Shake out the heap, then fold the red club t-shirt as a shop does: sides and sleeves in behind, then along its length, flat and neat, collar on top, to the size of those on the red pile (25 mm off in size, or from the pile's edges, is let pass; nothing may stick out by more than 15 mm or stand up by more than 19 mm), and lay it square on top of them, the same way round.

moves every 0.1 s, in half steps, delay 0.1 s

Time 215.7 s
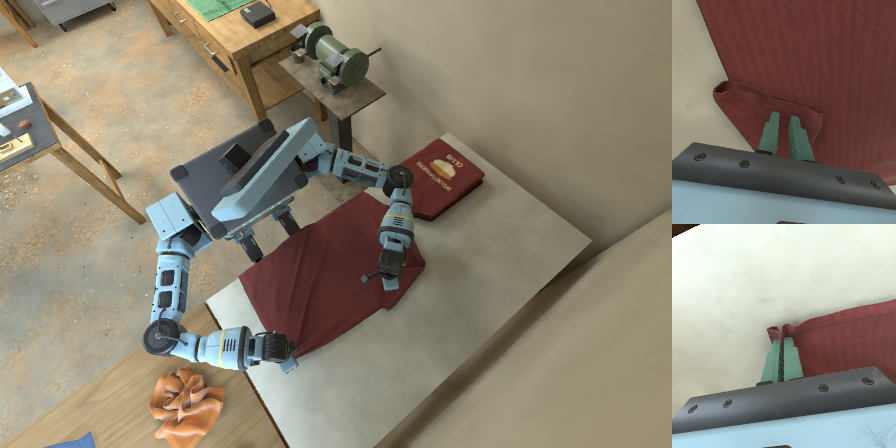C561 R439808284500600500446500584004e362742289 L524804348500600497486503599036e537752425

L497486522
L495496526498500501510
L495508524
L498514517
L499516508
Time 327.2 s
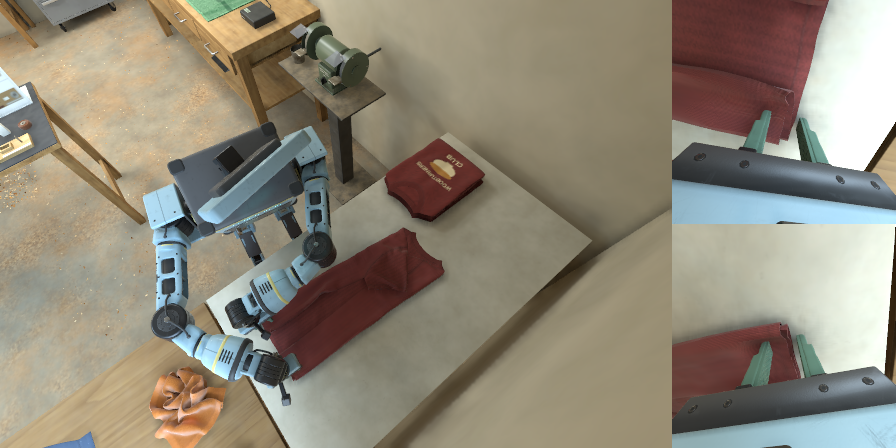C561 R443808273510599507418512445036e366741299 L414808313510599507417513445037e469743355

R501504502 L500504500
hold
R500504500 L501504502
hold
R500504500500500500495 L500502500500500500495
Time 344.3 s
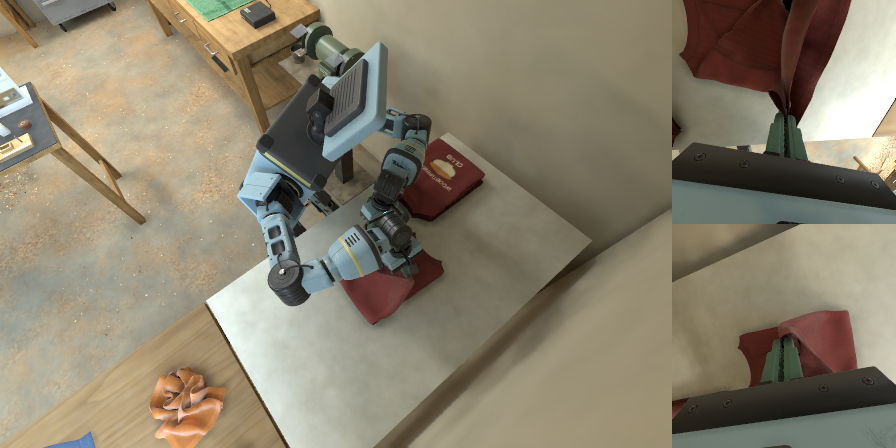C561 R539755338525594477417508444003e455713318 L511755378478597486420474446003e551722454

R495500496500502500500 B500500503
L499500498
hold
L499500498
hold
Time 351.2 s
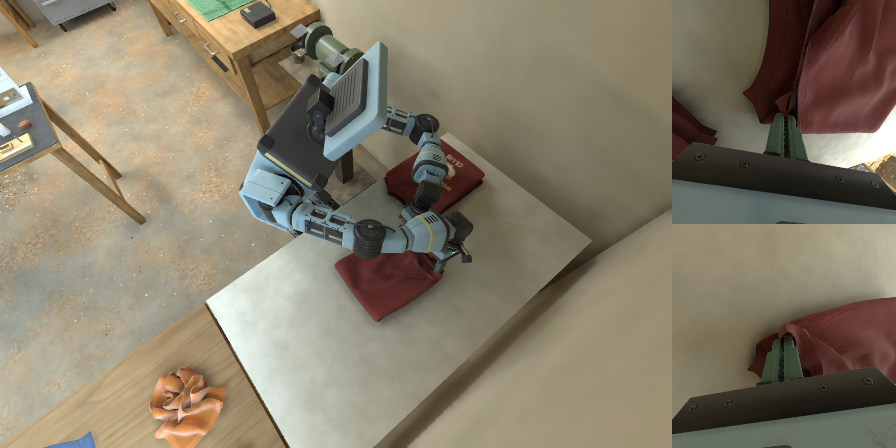C561 R572800358481590461423462449003e508736361 L544800398469593479423463449003e567754486

R504510502499500506500 L504514502500498500500e501500504
R501506502 L503508500
hold
hold
hold
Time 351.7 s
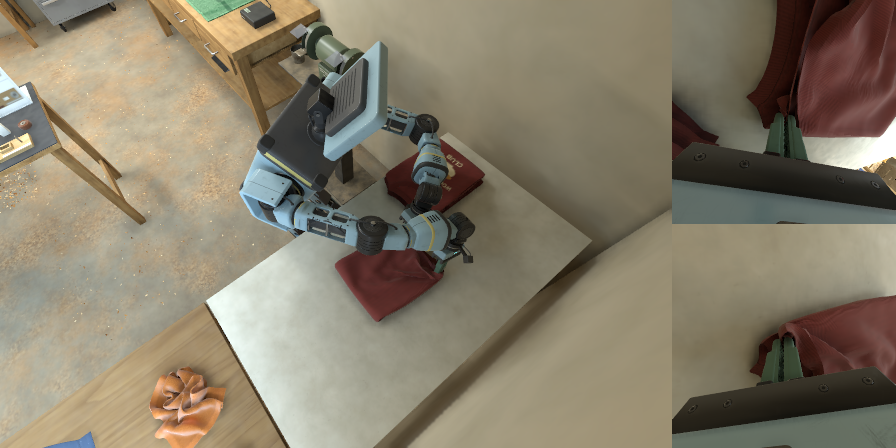C561 R572802358478589461424459450003e510738364 L544803398469593479423463448003e567754487

hold
R500500500500500500513 L500500500500500500513
hold
hold
hold
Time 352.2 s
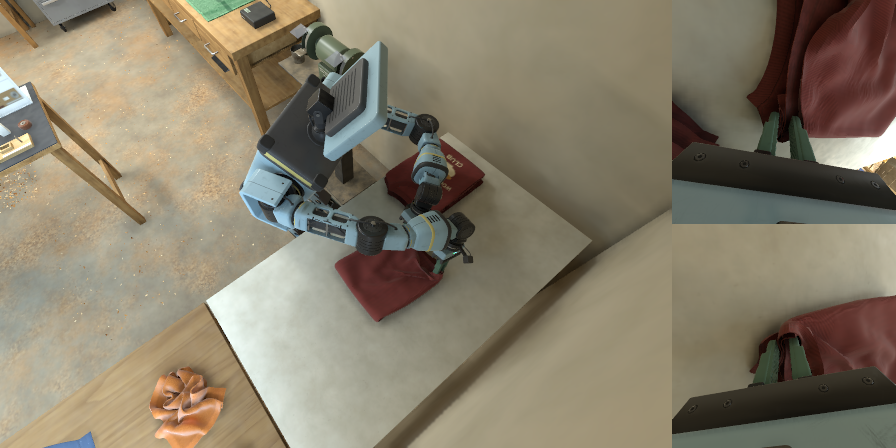C561 R572802358478589461424459450016e509738364 L544803398469593479423463448016e567754487

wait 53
R506500505504500495500 L506500505502500499500
R514496509507500490500 L513498510504502495500
R521490514511500484500 L518492514507502490500
R522486516511500482503 L519486516509500486503
R517480512511500484500 L516478511509500486500
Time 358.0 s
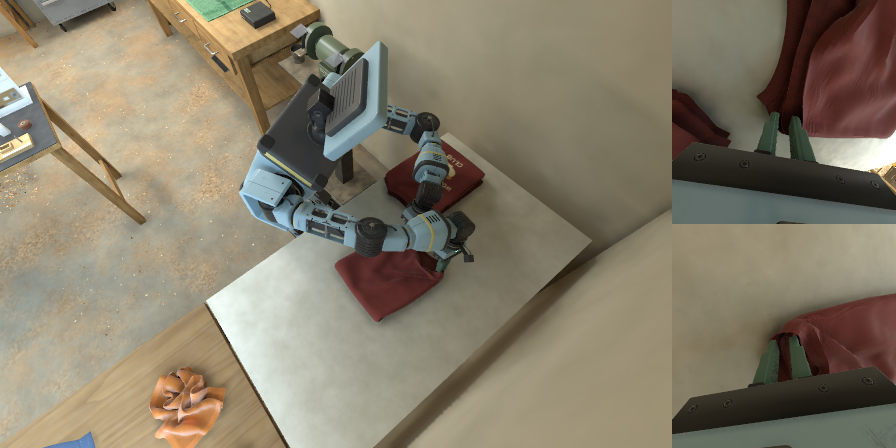C561 R576800361488594467420471447019e508736361 L548801401476596484420471447019e567751487

R509474506509500488506 L510474507510500487505
R504470502507500490500 L505470504507500490500
R501470502507500490504 L501468502506500491505
R500472500506500491500 L497470500507500492500
R498472497505500494505 L496470498505500494505
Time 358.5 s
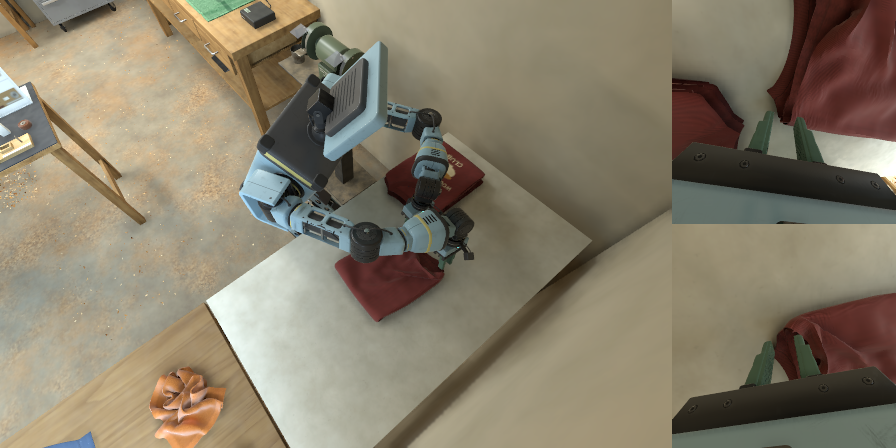C561 R578793362498596473418483446029e505731354 L549793402485598490418482446029e567744484

R495472494505500494500e486476478 L495470496505500494500
R494474492505500494500 L492470496504500492500
R494480492504500495500 L492478496504500495500
R496486495 L493486498503500498500
R499494498502500499500 L497494500502500499500
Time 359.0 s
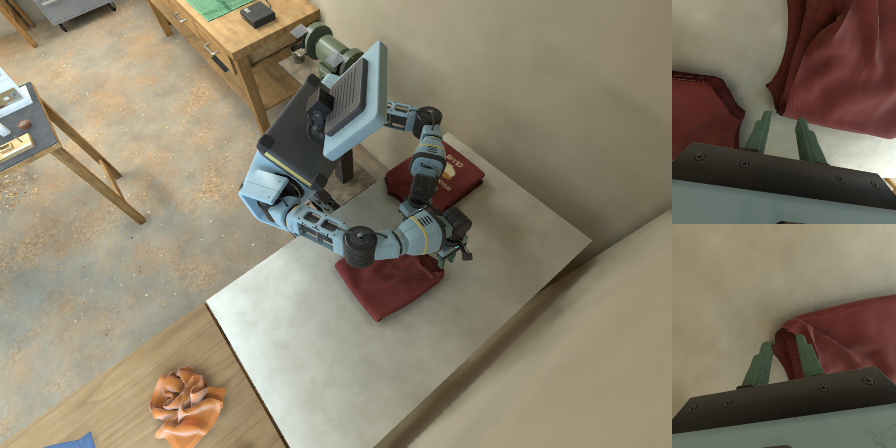C561 R576786360503597476417489445034e501726349 L547787401490599494417489445034e567739480

R500498500 L500498500
hold
hold
R490504500503500500503
R480506500506500501504
R470510500508500501500
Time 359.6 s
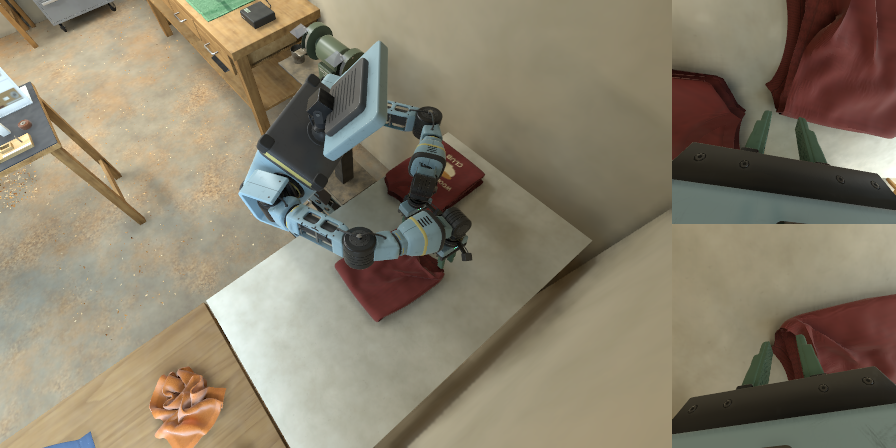C561 R574787360503598479417491445038e499726346 L548786401491599494417489445034e567739480

R461512502512502503500
R458514501514502502500
R461514502514500502500
R468512501511500502500
R476508501508500501503
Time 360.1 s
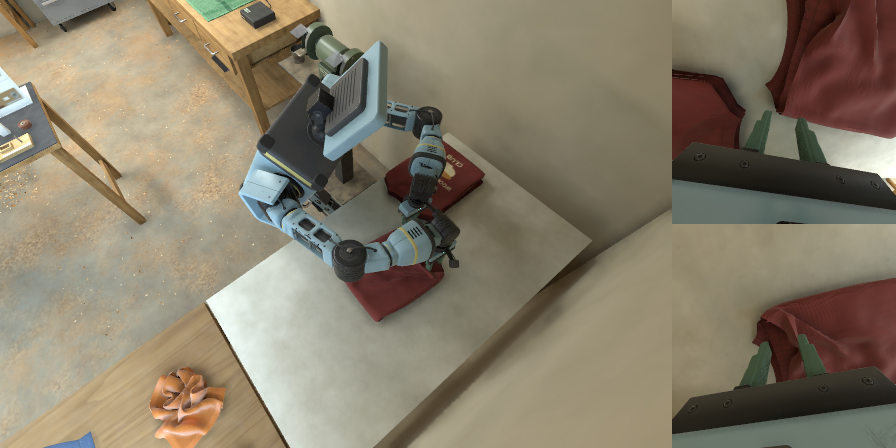C561 R565790360501599489417495445038e491728337 L547786401491599494417489445034e567739480

hold
R496502501
hold
hold
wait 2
R497506500501500502497
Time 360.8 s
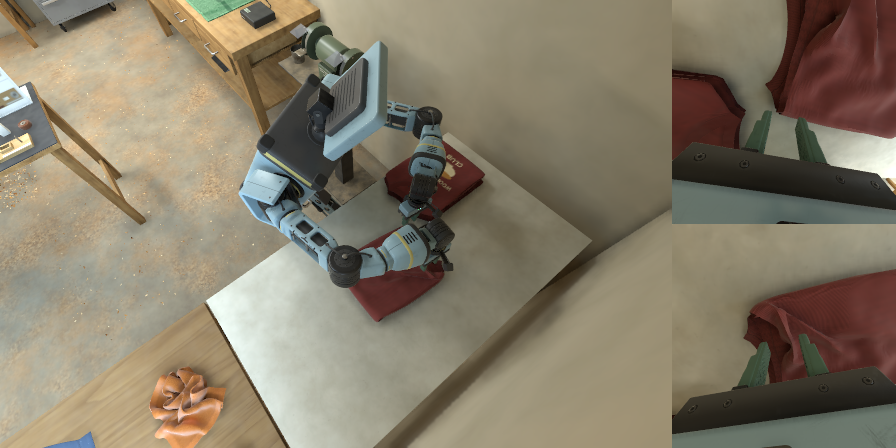C561 R563791360501600492417496445041e490729335 L547786401491599494417489445034e567739480

R493514498503500500495
R489526496503502498500
R490534497505502496500
R494538499
R497536500
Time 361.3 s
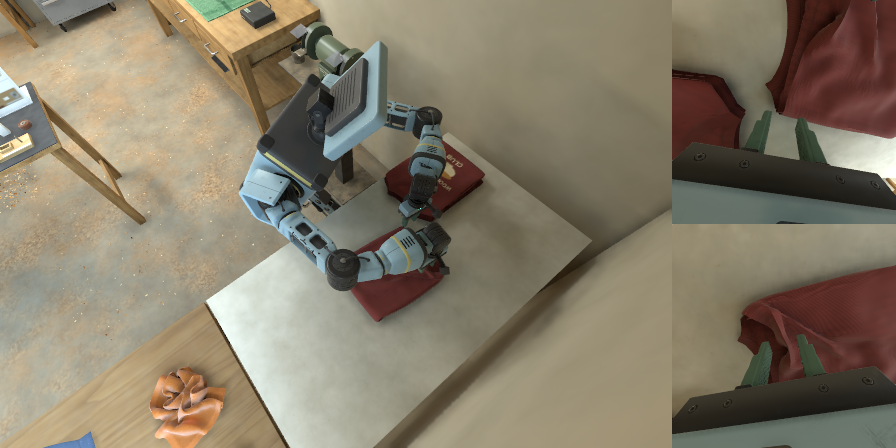C561 R561797360502600495416499445036e488733333 L547786401491599494417489445034e567739480

R498530501502498499500
R500520500
R500512500
hold
hold
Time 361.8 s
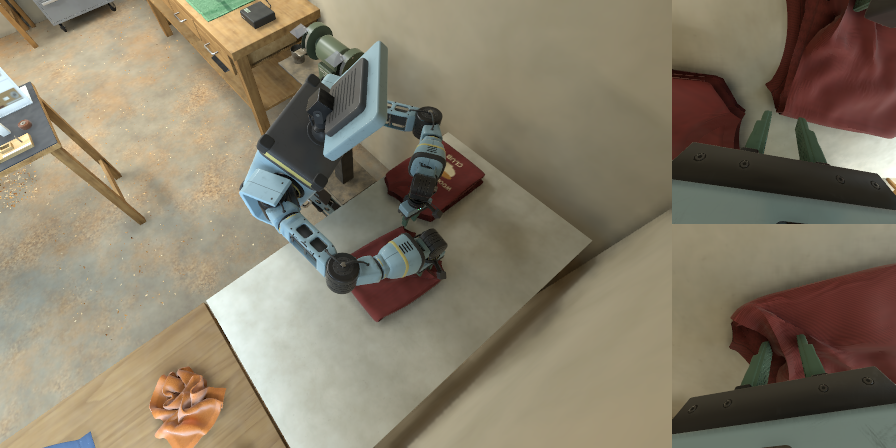C561 R560803360503600496417500445036e487735333 L547786401491599494417489445034e567739480

hold
hold
R500500500500500500490
hold
hold
hold
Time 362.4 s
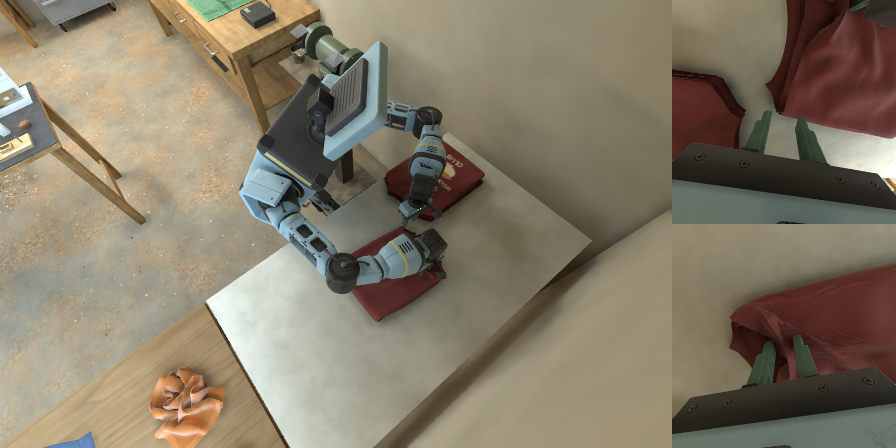C561 R560803360503600496417500445026e488735333 L547786401491599494417489445034e567739480

hold
hold
hold
hold
hold
hold
hold
hold
hold
hold
hold
hold
hold
hold
hold
hold
hold
hold
hold
hold
hold
hold
hold
hold
hold
hold
hold
hold
hold
hold
hold
hold
hold
hold
hold
hold
hold
hold
hold
hold
hold
hold
hold
hold
hold
hold
R500500500500500500490
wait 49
R500500500500500500492
hold
